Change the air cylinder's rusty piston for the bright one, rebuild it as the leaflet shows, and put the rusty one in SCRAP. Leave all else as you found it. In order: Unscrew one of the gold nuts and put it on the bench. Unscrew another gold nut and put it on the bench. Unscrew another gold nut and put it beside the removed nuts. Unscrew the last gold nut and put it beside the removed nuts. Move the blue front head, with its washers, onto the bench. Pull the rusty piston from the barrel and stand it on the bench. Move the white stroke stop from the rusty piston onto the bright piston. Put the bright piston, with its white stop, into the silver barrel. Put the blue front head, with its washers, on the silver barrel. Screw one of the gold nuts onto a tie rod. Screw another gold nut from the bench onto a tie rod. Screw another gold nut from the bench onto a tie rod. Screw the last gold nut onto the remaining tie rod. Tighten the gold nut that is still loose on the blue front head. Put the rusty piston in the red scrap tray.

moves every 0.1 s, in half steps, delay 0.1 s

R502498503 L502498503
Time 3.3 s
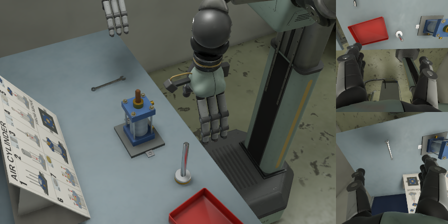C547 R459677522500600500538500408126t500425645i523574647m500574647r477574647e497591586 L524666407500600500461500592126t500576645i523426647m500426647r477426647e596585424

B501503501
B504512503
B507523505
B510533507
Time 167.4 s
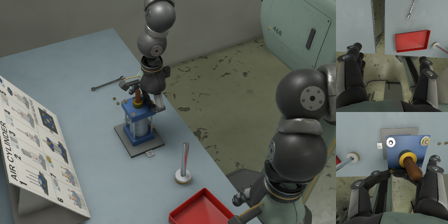C547 R493711457500600500448500585004t500488629i523588641m500510631r477588640e494603522 L548666333500600501452500588126t500576645i523426647m500426647r477426647e618585357

Rt500506496m500490495r500498501
R502500502500502500500t500502499m500497499r500499500
R502500502500510500500t500499500i500502499m500501500r500501500
R502500502500540500500
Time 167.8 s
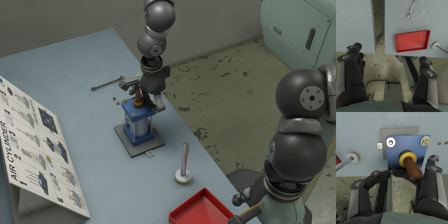C547 R493711457500600500449500586004t500488629i523585642m500510631r477587641e494603522 L548666333500600501452500588126t500576645i523426647m500426647r477426647e618585357

R502500502500572500500t500498500m500501500
R502500502500584500500m500502500
R502500502500588500500e493516503
R502498502500588500500
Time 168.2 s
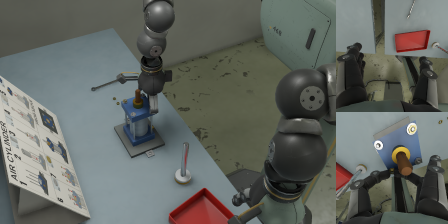C547 R493712457500600500491500600007t500487629i523588641m500511631r477589640e493606523 L548666333500600501452500588126t500576645i523426647m500426647r477426647e618585357

R502498502500588500500
R502498502500588500500i500506496r500505496
R500498502500588500500e496512499
R500500502500588500500i500511492r500511492
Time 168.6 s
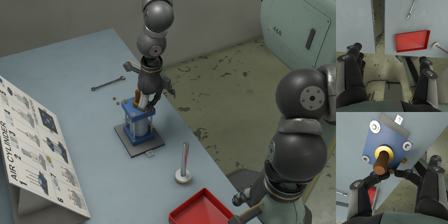C547 R493711457500600500556500583008t500486629i523589640m500512631r477589640e491610525 L548666333500600501452500588126t500576645i523426647m500426647r477426647e618585357

R502500502502582500500
R502498502500550500500i500507494m500499500r500509493
Ri500506494
Ri500504496r500504497
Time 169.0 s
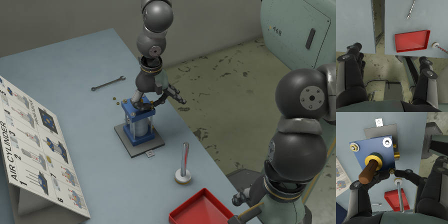C547 R493711457500600500591500541008t500486629i523597634m500512631r477597634e491612525 L548666333500600501452500588126t500576645i523426647m500426647r477426647e618585357

Rr500504496
Rt500502500i500505496m500498500
Rt500505500m500495500r500503497
Rm500498500
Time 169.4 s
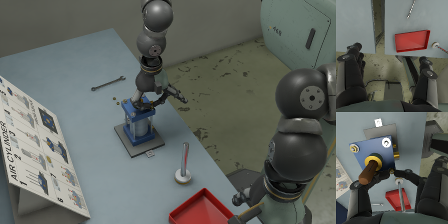C547 R493711457500600500591500541007t500487629i523598633m500511631r477601631e490612526 L548666333500600501452500588126t500576645i523426647m500426647r477426647e618585357

Rt500500499
Rt500502497i500501499m500494496r500499501
Rt500505496i500497502m500490494r500495504
R502500502500494500500t500507495i500494505m500487492r500494505
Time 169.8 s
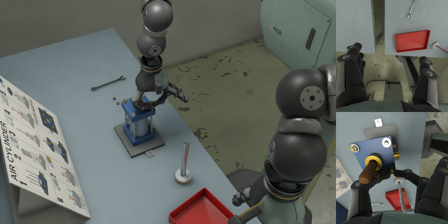C547 R493711457500600500591500541005t500488629i523601630m500511631r477602629e491612526 L548666333500600501452500588126t500576645i523426647m500426647r477426647e618585357

R502500502500454500500i500493506r500494505
R502500502500412500500t500508495i500495504r500494505e506484489
R502500502500394502500i500496503r500493505
R502500502500390502500r500493505
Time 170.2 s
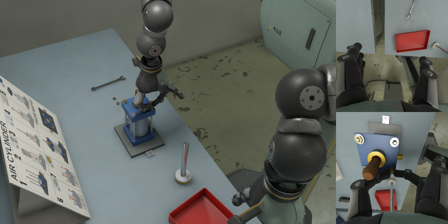C547 R493711457501600500572499569005t500488629i523593637m500511631r477596635e491610525 L548666333500600501452500588126t500576645i523426647m500426647r477426647e618585357

R502500502500390500500i500497502r500493504e508480489
R502500502498392500500r500493504
R502500502498388500500r500493504
R502500502500398500500r500493504
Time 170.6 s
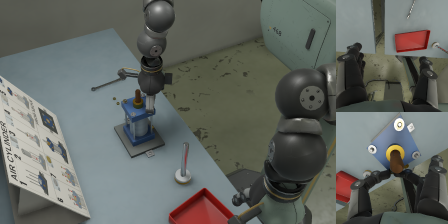C547 R493711457500600500497500600005t500488629i523589640m500511631r477587640e493606524 L548666333500600501452500588126t500576645i523426647m500426647r477426647e618585358

R502500502500438500500i500499501r500493503
R502500502500478500500
hold
hold
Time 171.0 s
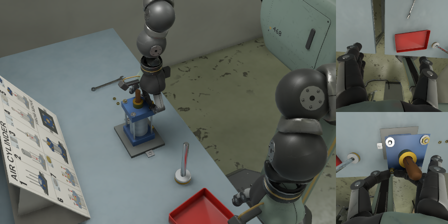C547 R493711457500600500450500586005t500488629i523588640m500511631r477579644e494604523 L548666333500600501452500588126t500576645i523426647m500426647r477426647e618585358

R502500502500504500500t500506497i500501499m500490495
R502500502500512500500t500502499i500501499m500496498
R502500502500544500500t500499500i500501499m500501500e498502498
R502500502500578500500
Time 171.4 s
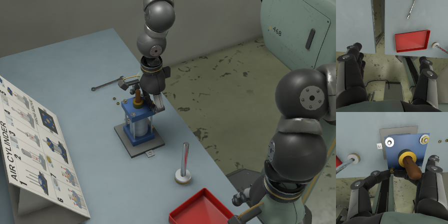C547 R493711457500600501453500588005t500488629i523585642m500511631r477578645e494604523 L548666333500600501452500588126t500576645i523426647m500426647r477426647e618585358

R502500502500594500500t500499500
R502500502500596502500t500499500m500501500
R502498502500596502500i500506496r500507497
R502498502500596500500r500508496
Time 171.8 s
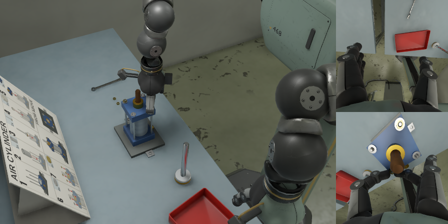C547 R493712457500600500516500599007t500487629i523583644m500512631r477578645e492607524 L548666333500600501452500588126t500576645i523426647m500426647r477426647e618585357

R502498502500596500500r500509495e494516499
R500498502500588500500i500510494r500512493
R502500502500556500500i500516489r500510494
R502500502500520500500r500510493
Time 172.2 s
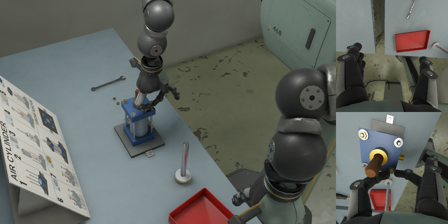C547 R493711457500600500576500564008t500487629i523586642m500512631r477589639e491611525 L548666333500600501452500588126t500576645i523426647m500426647r477426647e618584357

Ri500508494r500508494
Ri500504497r500507495
Rt500502500i500506495m500498500r500505496
Rt500505500m500495500
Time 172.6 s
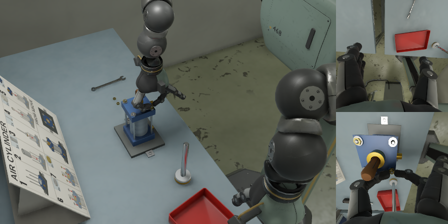C547 R493711457500600500582500557008t500487629i523598634m500512631r477601631e491611525 L548666333500600501452500588126t500576645i523426647m500426647r477426647e618585357

Rm500495500
Rt500500499m500499499
Rt500502498i500499500m500494496r500499501
Rt500502497i500497502r500497503
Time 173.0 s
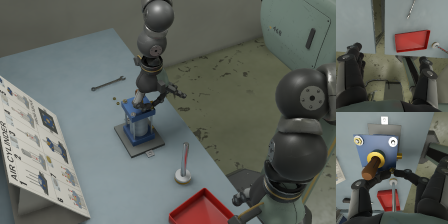C547 R493711457500600500582500557004t500488630i523602630m500511632r477603629e491611525 L548666333500600501452500588126t500576645i523426647m500426647r477426647e618584357

R502500502500494500500t500504498i500497503r500496504
R502500502500458500500i500498501m500493497r500496504
R502498502500420500500i500499501m500493496r500496503e506484491
R502498502500404500500t500505497i500497502m500492496r500496503
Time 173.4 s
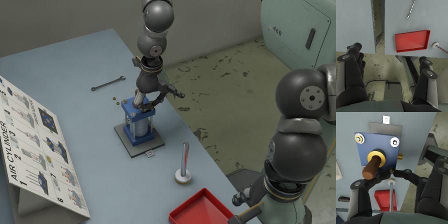C547 R493711457500600500573500568004t500488629i523597634m500510631r477599633e491611525 L548666333500600501452500588126t500576645i523426647m500426647r477426647e618584357

R502500502500404500500t500506497i500494504m500491495r500496503
R502500502498402500500t500506496i500496503r500494504e508482491
R502500502498402500500i500494504m500489494r500494504
R502500502500402500500t500507496i500494504r500494504
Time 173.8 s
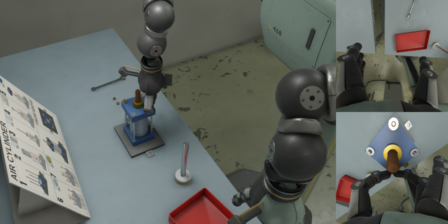C547 R493711457500600500508500600004t500488629i523592637m500510631r477593637e493606524 L548666333500600501452500588126t500576645i523426647m500426647r477426647e618585357

R502500502500408500500m500488493r500494504
R502500502500442500500t500508495i500496502r500494504
Ri500496502
R502500502500498500500
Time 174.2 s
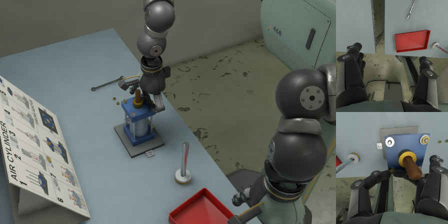C547 R493711457500600501449500586004t500488629i523586641m500510631r477586642e494603522 L548666333500600501452500588126t500576645i523426647m500426647r477426647e618585357

Ri500496502r500499500
Rt500506497m500490495
Rt500502499i500499500m500497499r500501500
R502500502498510500500t500499500i500502499m500501500
R502500502500544500500
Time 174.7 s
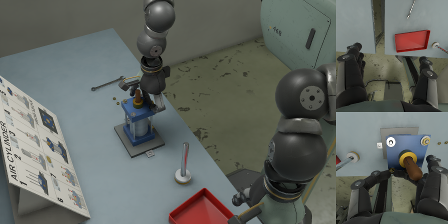C547 R493711457500600501449500586004t500488629i523581643m500510631r477585642e494603522 L548666333500600501452500588126t500576645i523426647m500426647r477426647e618585357

R502500502500578500500t500498500e496512499
R502498502500592502500m500501500r500500499
R502498502500596500500m500501500r500501499
R502500502500596500500i500503499r500504497
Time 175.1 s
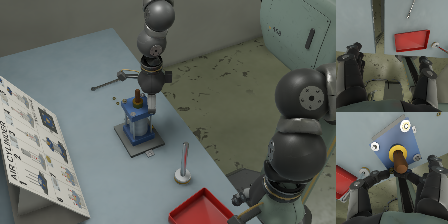C547 R493711457500600500505500600007t500487629i523584642m500511631r477584643e493605523 L548666333500600501452500588126t500576645i523426647m500426647r477426647e618585357

R500498502500590500500i500510494r500511493
R500498502500556500500i500511492r500512492
R502498502500520500500r500517488
Ri500509493r500511491
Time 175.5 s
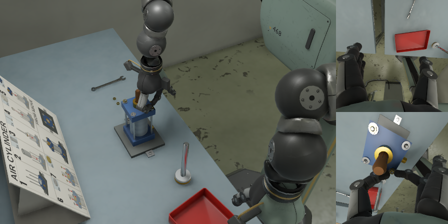C547 R493711457500600500554500584008t500487629i523593637m500512631r477590639e491610525 L548666333500600501452500588126t500576645i523426647m500426647r477426647e618585358

R502500502i500508494r500509493
Rt500502500i500506495m500498500r500507494
Rt500505500m500495500
hold
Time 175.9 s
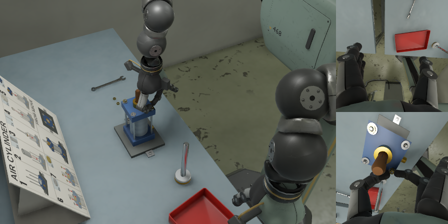C547 R493711457500600500554500584006t500487629i523601630m500511631r477600632e491610525 L548666333500600501452500588126t500576645i523426647m500426647r477426647e618585357

Rt500499500m500499500
Rt500502498i500502498m500495497r500501499
Ri500501499m500494496r500499501
R502500502500492500500t500503498i500499500r500498502
R502500502500458500500r500498502e504488491
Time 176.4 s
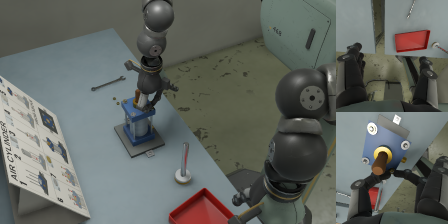C547 R493711457500600500554500584004t500488629i523598633m500510631r477600632e491610525 L548666333500600501452500588126t500576645i523426647m500426647r477426647e618585357

R502500502500422500500t500504498i500500499m500494497r500497502
R502500502500406500500i500501499m500493497r500497502
R502500502500404500500t500505497i500501499m500492496r500498502
R502500502498402500500e510478492
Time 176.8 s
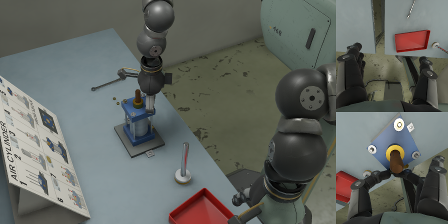C547 R493711457500600501499499600004t500488629i523593637m500510631r477593637e492607523 L548666333500600501452500588126t500576645i523426647m500426647r477426647e618585357

R502500502498408500500t500506497i500501499m500491495r500500499
R502500502500442502500
Rt500507496i500501499m500489494r500496503
R502500502500498500500i500501499r500493504
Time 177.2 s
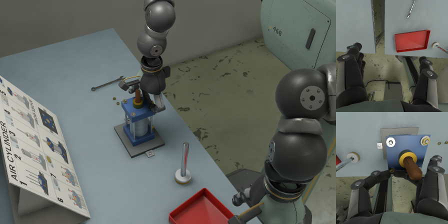C547 R493711457500600500448499585004t500488629i523590640m500510631r477593637e494603522 L548666333500600501452500588126t500576645i523426647m500426647r477426647e618585357

Ri500501499m500487493
Rt500506497i500502499m500490495r500497502
R502500502500502500500t500502499i500502499m500497499r500504498
R502500502500512500500t500499500m500501500r500505497
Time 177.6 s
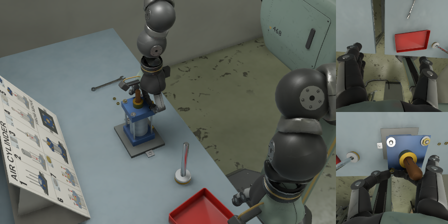C547 R493711457500600500448500585004t500488629i523587642m500510631r477587640e494603522 L548666333500600501452500588126t500576645i523426647m500426647r477426647e618585357

R502500502500550500500
R502500502500588500500t500498500m500501500
R502500502500604500500m500501500
R502498502500608500500
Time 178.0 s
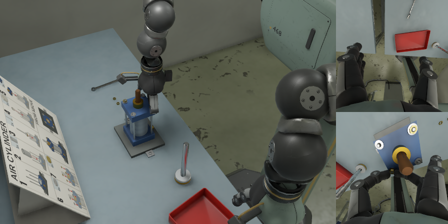C547 R493711457500600500491500600006t500487629i523588640m500511631r477591638e493605523 L548666333500600501452500588126t500576645i523426647m500426647r477426647e618585357

R500498502500610502500e493518503
R502500502500608500500i500504497r500503498
R502498502500608500500i500507495r500507495
R502498502500602500500i500509493r500508494e494518501
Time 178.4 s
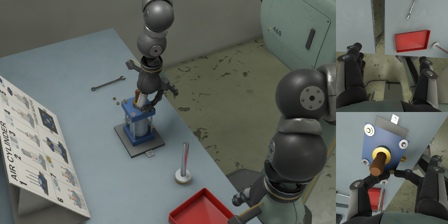C547 R493711457500600500568500573007t500487629i523589640m500512631r477593637e491610525 L548666333500600501452500588126t500576645i523426647m500426647r477426647e618585357

R500498502500562500500i500506495r500507494
R502500502500522500500i500504497r500505496
R502500502i500505496
R502498502500500500500i500505496
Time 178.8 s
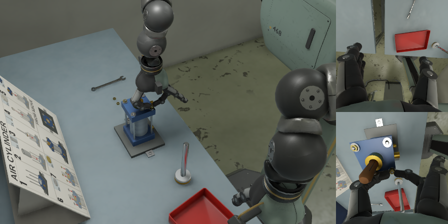C547 R493711457500600500591500542007t500487629i523594636m500512631r477602630e491612525 L548666333500600501452500588126t500576645i523426647m500426647r477426647e618585357

Rt500502500i500508493m500498500r500500499
Rt500505500m500495500
hold
Rt500500499i500503497m500499500
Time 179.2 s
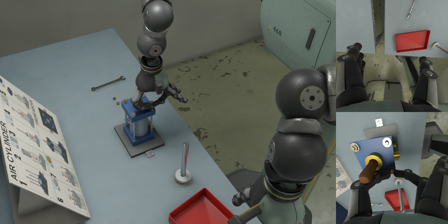C547 R493711457500600500591500542005t500488629i523600632m500511631r477599632e491612525 L548666333500600501452500588126t500576645i523426647m500426647r477426647e618585357

Rt500502497i500501499m500494496r500503498
Rt500505495i500498502m500490493r500499500
R502500502500492500500t500507495i500495504m500487492r500496503
R502500502500454500500i500493505r500494505
